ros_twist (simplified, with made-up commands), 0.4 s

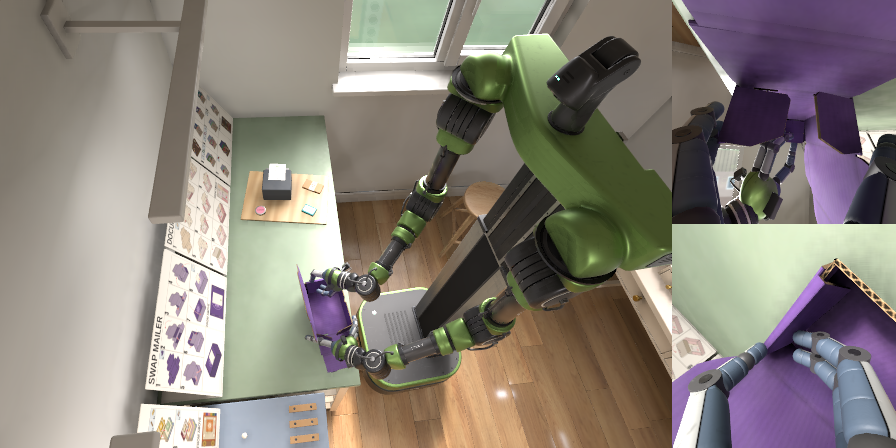R 471 -87 60, 46 -25 -85, -60 62 -50, 28, tips 0 -27 145, 12 18 146, -12 17 146. L 433 70 39, 8 -80 -59, 99 11 -1, 126, tips 0 104 126, 12 -72 147, -12 -73 147. Base. Camera 591 453 1387, -15 -51 -85, -98 18 6

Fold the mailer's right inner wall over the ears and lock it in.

right_twist: {linear: {x: 0.000, y: 0.000, z: 0.000}, angular: {x: 0.00, y: 0.00, z: 0.00}}
right_gripper: {position: 0.013}
right_thumb: {thumb_x: 0.000, thumb_y: 0.000, thumb_z: 0.000}
right_index: {index_x: 0.000, index_y: 0.000, index_z: 0.000}
right_middle: {middle_x: 0.000, middle_y: 0.000, middle_z: 0.000}
left_twist: {linear: {x: 0.004, y: -0.002, z: 0.000}, angular: {x: 0.00, y: 0.01, z: -0.01}}
left_gripper: {position: 0.126}
left_thumb: {thumb_x: 0.000, thumb_y: 0.000, thumb_z: 0.000}
left_index: {index_x: 0.000, index_y: 0.000, index_z: 0.000}
left_middle: {middle_x: 0.000, middle_y: 0.013, middle_z: 0.004}
cmd_vel: {linear: {x: 0.000, y: 0.000}, angular: {z: 0.000}}
